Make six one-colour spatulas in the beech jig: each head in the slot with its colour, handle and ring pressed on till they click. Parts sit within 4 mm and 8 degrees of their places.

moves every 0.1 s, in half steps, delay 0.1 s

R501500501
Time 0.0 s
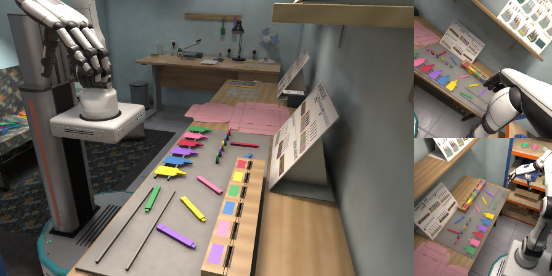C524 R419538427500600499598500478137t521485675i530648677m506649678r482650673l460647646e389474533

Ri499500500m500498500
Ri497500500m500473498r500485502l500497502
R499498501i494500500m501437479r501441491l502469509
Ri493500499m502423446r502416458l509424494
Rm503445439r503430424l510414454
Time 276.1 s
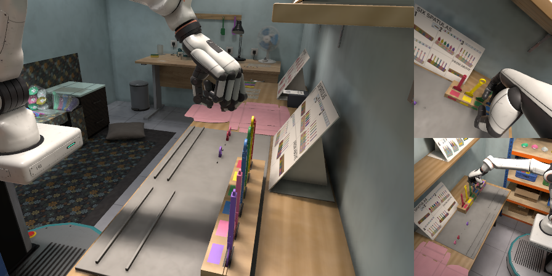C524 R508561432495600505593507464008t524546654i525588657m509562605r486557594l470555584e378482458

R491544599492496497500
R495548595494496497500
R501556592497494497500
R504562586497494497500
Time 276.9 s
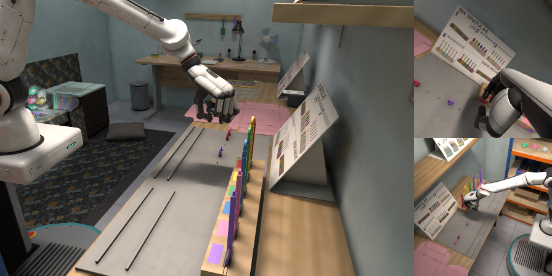C524 R510587469499600498596501471008t524546654i525588657m509562605r486557594l470555584e380482469

R519570556502494496500
R514564544503496497500
R510554534503498497500
R505542523
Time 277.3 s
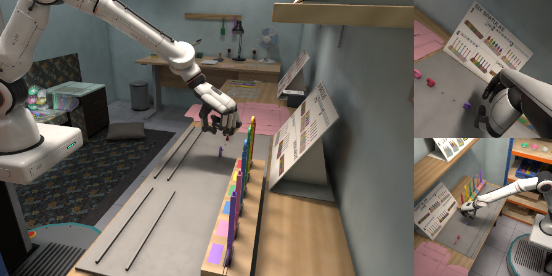C524 R514603481500600499597500475008t524546654i525588657m509562605r486557594l470555584e390488473

R502528511500498497500
R500520506
R500508503
R499502501
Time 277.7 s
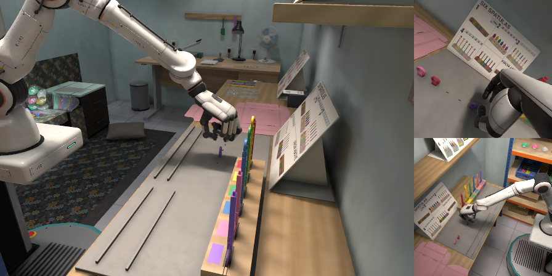C524 R515608483501600500597499476008t524546654i525588657m509562605r486557594l470555584e393490474

R499500501
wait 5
R499500501
hold
hold
R499508501
R499516501501500499500
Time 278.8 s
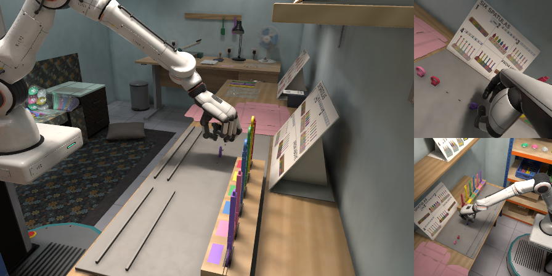C524 R515609483501600500597499476008t524546654i525588657m509562605r486557594l470555584e394491474

R499526501
R499532501
R500538503500498500500
R499540501
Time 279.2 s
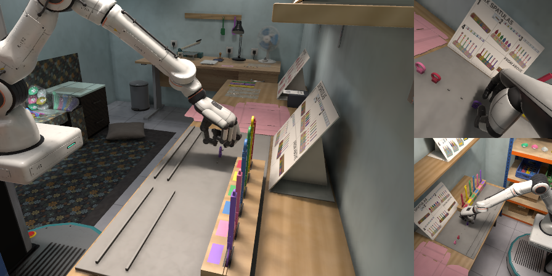C524 R516615483501600501597499476008t524546654i525588657m509562605r486557594l470555584e396492474

R499536501
R499530501
R499520501
R499510501
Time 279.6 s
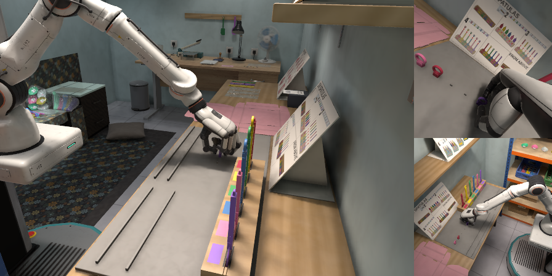C524 R516623483501600501597499477008t524546654i525588657m509562605r486557594l470555584e399495475

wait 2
R497500503
hold
Rt500503501i500497500
Rt500505501i500494500
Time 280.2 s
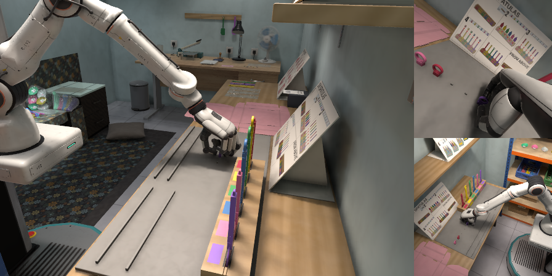C524 R516623483501600501597499477008t524546654i525588657m509562605r486557594l470555584e400496475

hold
Rt500504500i501494500
Rt500503499i501494499
Rt500503499i501494499
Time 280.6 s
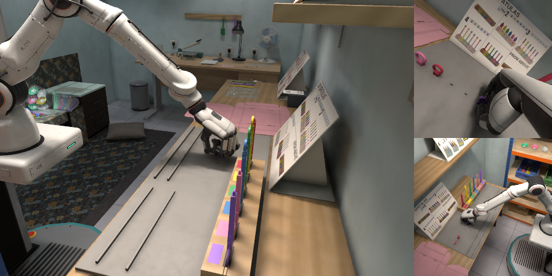C524 R516623483501600501597499477000t524551655i525582657m509562605r486557594l470555584e400496475

Rt500499500i500499500
Rt500502498i500497498m500500499r500500499
Rt501505497i501494496m500500496r500500496l500501497
Rt501508496i501491495m500499495l501501496
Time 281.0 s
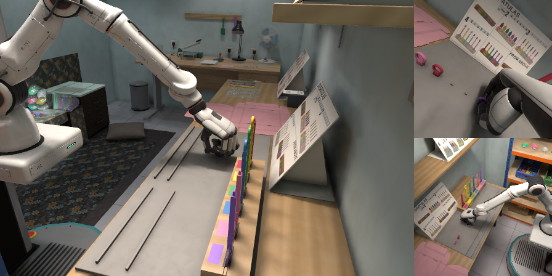C524 R516623483501600501597499477000t524552655i526579657m509562605r486557594l470555584e400496475

Rm500500495r500500496
Rt501508497i502492496m500500495r500500496l501501496
Rm500500496r500500496
Rm500500496r500501496l500501497
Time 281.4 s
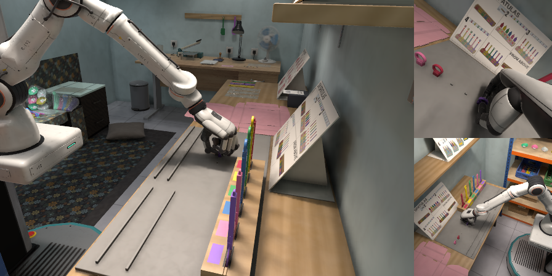C524 R516623483501600501597499477000t525553654i526578656m509562599r486557589l470557580e400496475

Rm500500496r500501496l500501497
hold
R497492503m500500496r499501496l500501497e506496497
R497478503e506480497
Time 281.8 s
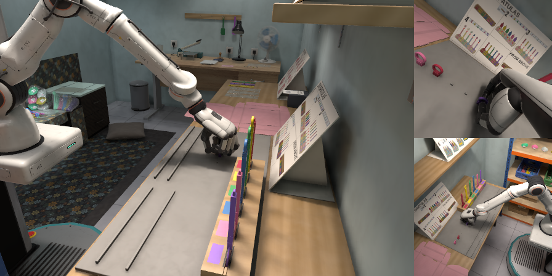C524 R516623483501600501597499477000t525553654i527578657m509562594r486558584l470558575e400496475

R499460501m500501497r499501497l500501498e506466497
R499450501e503460497
R499446501m500502498r500502499l500501499e500458497
R497456503e504462499
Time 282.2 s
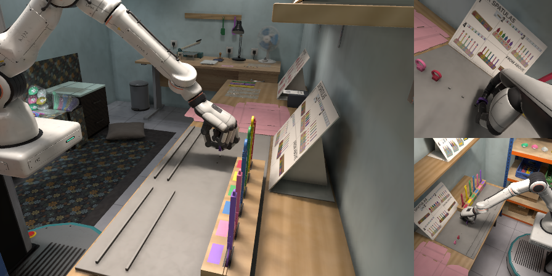C524 R516615483501600501597499477000t525553654i527578657m509563590r486558580l469559573e399488475

R498456504e504462499
R498460504r500502499e507464499
R499460501e507464499
R499464501e509464497
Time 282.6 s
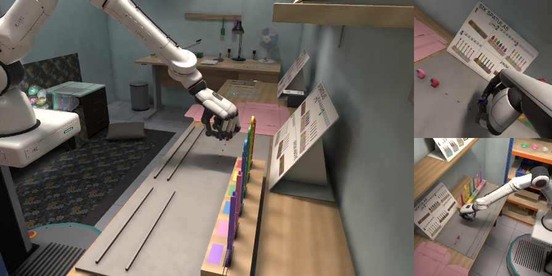C524 R516604483501600501597499477000t525553654i527578657m509564589r486561580l469560572e399476475

R497474503e513470499
R497488503
hold
hold
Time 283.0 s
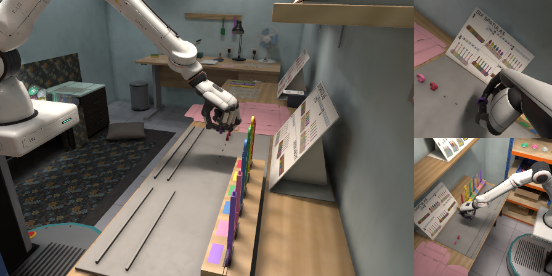C524 R516599483501600501597499477000t525553654i527578657m509564589r486561579l469560572e400472475

hold
hold
R495496494501500499500
R491490481503500497500
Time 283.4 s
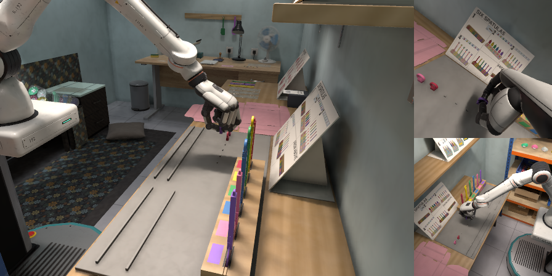C524 R516599483501600501597499477000t525553654i527578657m509564589r486561579l469560572e400472475

R486482464503500494500
R480476450504500493500
R473470433506500492500
R469466420509502489500
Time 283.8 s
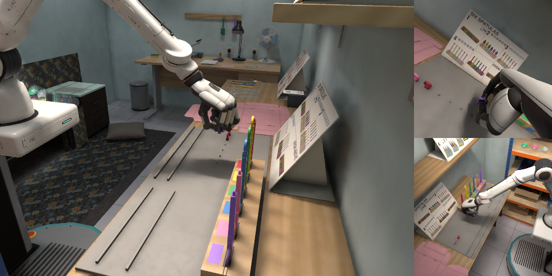C524 R513595473505600504597496477000t525553654i527578657m509564589r486561579l469560572e393466468

R468464413507502488500
R468464407507502488500
R469464406508502485500
R472470409509504486500
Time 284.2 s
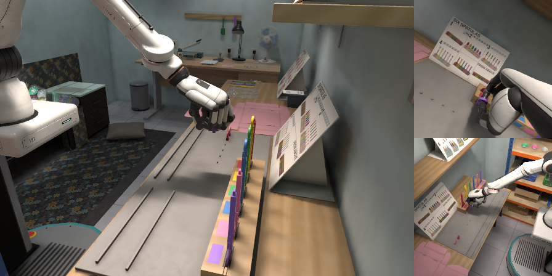C524 R508587455514599509596488475000t525553654i527578657m509564589r486561579l469560572e385461462

R479472405509504486500
R485472402506502486500
R491470396507502488500
R495470401509500489500
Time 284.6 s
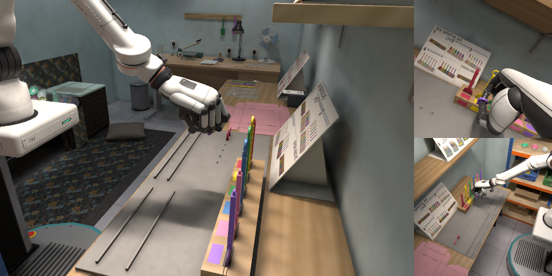C524 R504578430527595515594478473000t525553654i527578657m509564589r486561579l469560572e379459452

R496472399509496495500
R498472398510494499500
R502470397508494503500
R506470396504492507500
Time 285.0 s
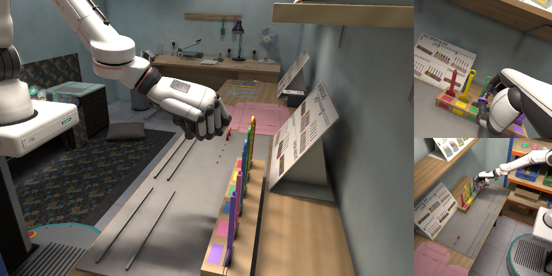C524 R503573411530593523594477474000t525553654i527578657m509564589r486561579l469560572e380462444

R511472397500490511500
R515476401498492516500
R522476403492494518500
R524480409487496521500
